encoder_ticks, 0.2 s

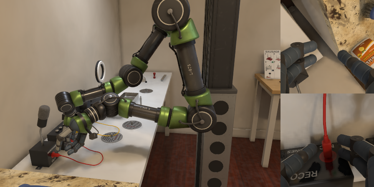R joints -30 32 50 -32 -98 -53, 596 10 52, 13 7 -99, 8 99 8, 30, tips 0 -24 145, 12 23 147, -12 23 146. L joints -4 -23 124 -64 -54 -96, 471 318 191, 58 27 -77, 40 73 56, 31, tips 0 25 145, 12 -24 147, -12 -23 146. Torso joints 717. Base. Camera 86 1038 653, 12 -94 -32, -99 -12 -3
1706,2415,2619,1681,935,1450,30,0,-24,145,12,23,147,-12,23,146,2003,1788,3454,1314,1438,961,31,0,25,145,12,-24,147,-12,-23,146,717,0,0,2048

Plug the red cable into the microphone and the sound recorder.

1690,2358,2745,1675,882,1424,30,0,-24,145,12,23,147,-12,23,146,2003,1781,3470,1320,1456,935,31,0,25,146,12,-24,146,-12,-23,146,717,0,0,2048
